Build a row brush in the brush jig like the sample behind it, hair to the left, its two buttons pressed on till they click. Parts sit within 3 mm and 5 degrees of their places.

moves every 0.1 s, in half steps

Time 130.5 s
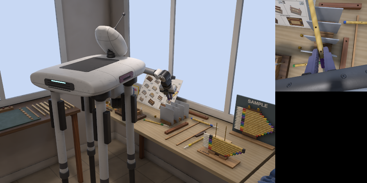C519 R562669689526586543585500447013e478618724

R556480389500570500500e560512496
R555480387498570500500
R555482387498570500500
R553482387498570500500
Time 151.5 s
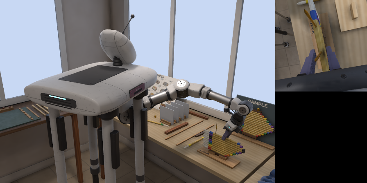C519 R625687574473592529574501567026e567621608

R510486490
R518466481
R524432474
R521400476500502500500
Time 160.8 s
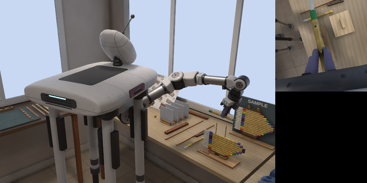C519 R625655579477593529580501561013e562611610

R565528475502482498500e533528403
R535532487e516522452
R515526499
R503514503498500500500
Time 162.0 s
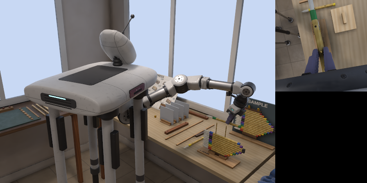C519 R627663575475593527574500567013e564612605

R486510497
R497512497
R500512500
R500512500
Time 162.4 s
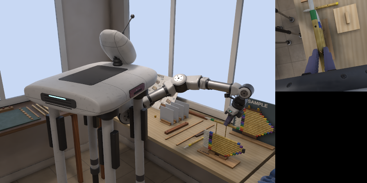C519 R626665574474593526574501567013e564613607

R500512500
R500510500
hold
hold
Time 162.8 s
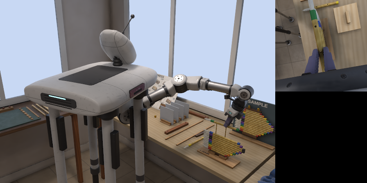C519 R626667574474593526574501567013e564613607

hold
R500522500
R500546500
R500568500
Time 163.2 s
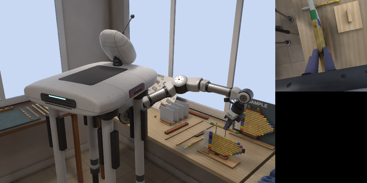C519 R626673574474593526574501567013e565615608

R500570500
R500556500
R500538500
hold
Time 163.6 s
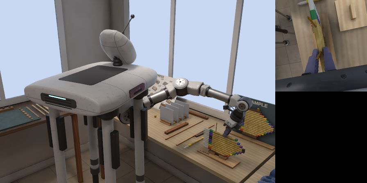C519 R626683574474593526574501567013e566619610

R500506500
hold
hold
R500500500498500500513
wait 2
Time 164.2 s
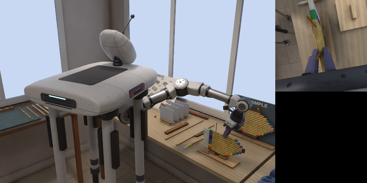C519 R625683574474593526574502567013e566620610

hold
hold
hold
R503494495
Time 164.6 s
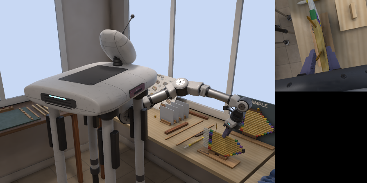C519 R626683574474593526574502567026e566620610

R511482488
R505458495500506500500
R488428516500514498500
R467410542498528498500
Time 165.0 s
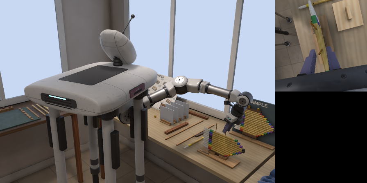C519 R625673575477593527578501562026e565616609

R448414563497546497500
R437432575497562497500e428450605
R434450578495568497500e431484622
R437472576495570497500e429506622
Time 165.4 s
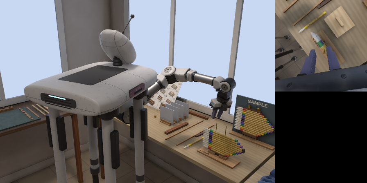C519 R614660588490595530595501530026e552606629

R437492575494570499500e431528620
R438512573494570501500e429540612
R442530569494570501500e425544605
R445550564493570503500
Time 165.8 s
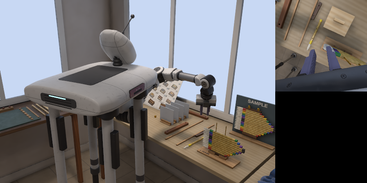C519 R602662603505596527598500480026e537612652

R449566557493570503500
R457586550495568503500
R465606540495566505500e436566560
R476620526497556505500
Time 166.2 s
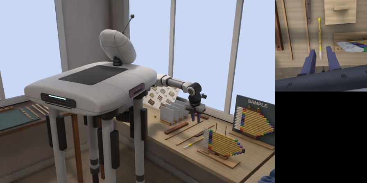C519 R592682613515598516574500433026e522625668

R487628514497538503500
R494622507498520502500
R499606504
R500580502
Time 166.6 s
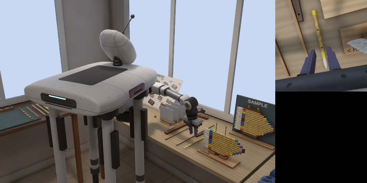C519 R591705615516598513564500423026e519638672

R500552500
R500528500
hold
R500502500
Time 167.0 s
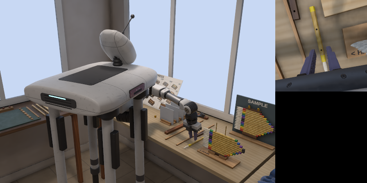C519 R590710615516598513564500423026e520641672

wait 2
R496512499500502500500
R492526498
R494536501
R498536502
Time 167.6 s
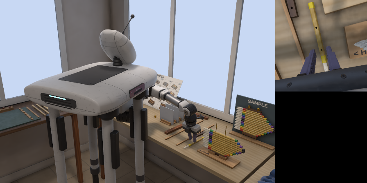C519 R589714614516598513564500423026e520643673

R500530500
R500524500
R500516500
R500510500
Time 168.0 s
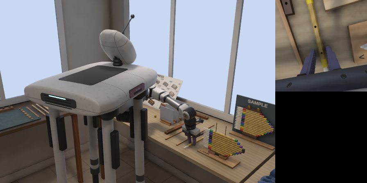C519 R589720614516598513564500423026e520646673

R500504500
hold
hold
R500500500500500500474
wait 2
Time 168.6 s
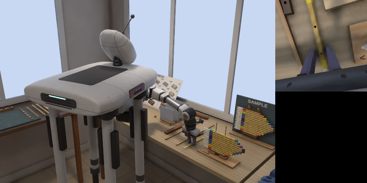C519 R589721614516598513564500423026e520646673

hold
hold
hold
R500498500
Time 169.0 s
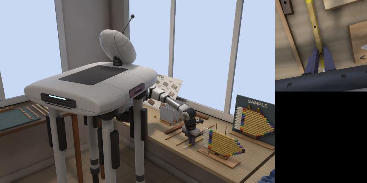C519 R589721614516598513564500423013e520646673

R500482500
R500460500
R500426500
R500398498500504500500
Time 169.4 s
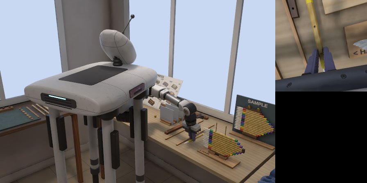C519 R589710615516598513564500423013e519642673

R501376494500516500500
R504368491500530500500
R507370487500548500500e487456495
R512378482500562500500e495468493
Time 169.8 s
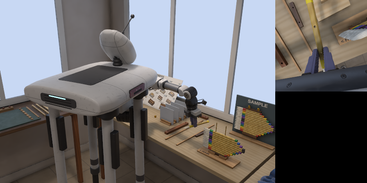C519 R590684613519598509542500409013e516631672

R516390473500572500500e508480491
R519398467500574500500e519484488
R522406464500574500500e530488484
R525412458500572500500e541490478
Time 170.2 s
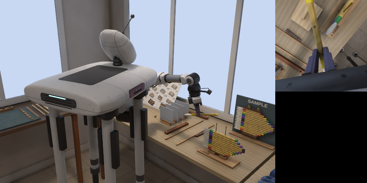C519 R594665607521598499498500400013e519627669

R531418449500572500500
R536428438500572500500
R547458422500572498500
R556492412500568498500
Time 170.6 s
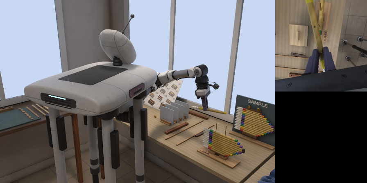C519 R603651592517598488444500417013e532625662

R549530423500556498500
R536554446500540500500
R518554473500522500500
R506538489
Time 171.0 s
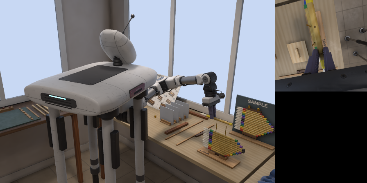C519 R609660582513598485425500433013e544630655

R500520498
hold
hold
hold
R517504506503498503500
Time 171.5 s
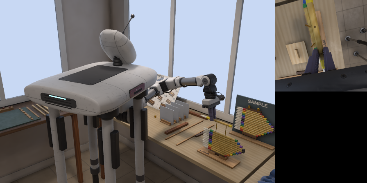C519 R609662582514598485426500433013e544631655

R533510509507498508500
R537512510509498508500
R529512508509498506500
R517512508505500503500
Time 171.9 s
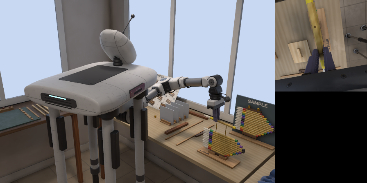C519 R615664584509599490427500432013e548630650

R507514504
R502514500500500500500
R500512500
R500512500
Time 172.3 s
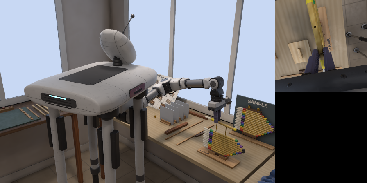C519 R616666584508599491426500432013e549631650

R500512500
hold
hold
hold
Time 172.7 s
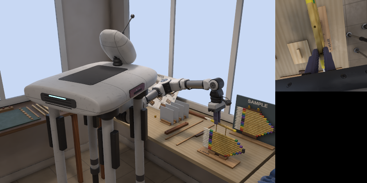C519 R616668584508599491426500432013e549632650

R500518500
R500536500
R500554500e500536510
R500560500
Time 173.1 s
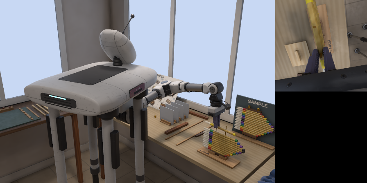C519 R616676584508599491426500432013e548635651

R500548500
R498530500
hold
R500508500502500502500
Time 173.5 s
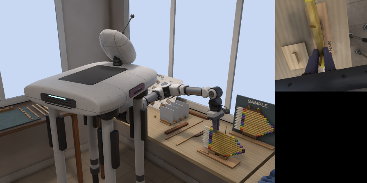C519 R616681584509599490426500432014e548639653

hold
R500504500
R500500500500500500500
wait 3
R500500500500500500510
R500500500500500500504
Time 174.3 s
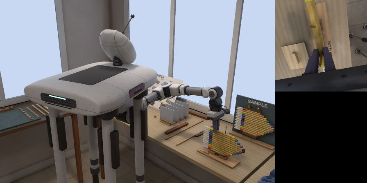C519 R616681584508599490426500433013e548639652

hold
hold
hold
hold
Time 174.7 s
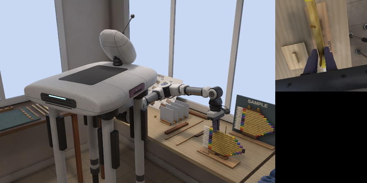C519 R616681584508599490426500433017e548639652

hold
R500488502
R495474505
R479458522500494500500
R458450544500486500500
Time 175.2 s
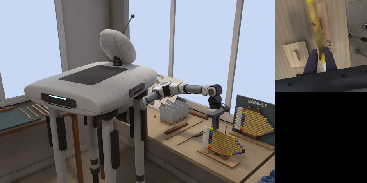C519 R614677586508599490427500432017e547637654

R436458568500478500500
R420474585498472500500
R414484594498466498500
R412488596498462498500e386506566
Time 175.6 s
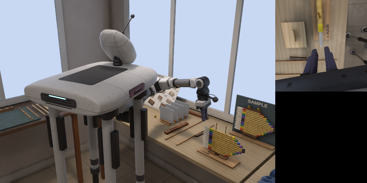C519 R600670602512599491441500419017e529634666

R412490596498460498500e382510557
R412492596498456500500e377510547
R412494598498454498500
R410494597498452498500
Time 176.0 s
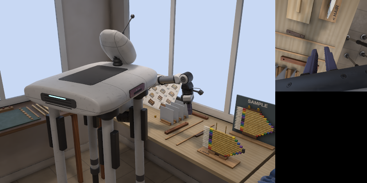C519 R582668622516599494468500405017e504636677

R410496597498450498500
R412498596500448498500
R412500596501446496500e372518497
R412502598501444496500e368506484
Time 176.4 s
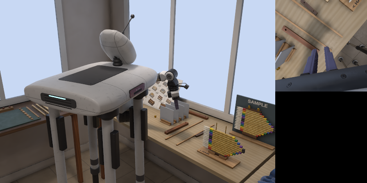C519 R566667639519598500500500400017e476639679

R411504600501444496500e357486470
R412504598501444496500e368482460
R410506597503442497500e384500457
R410510597503442497500
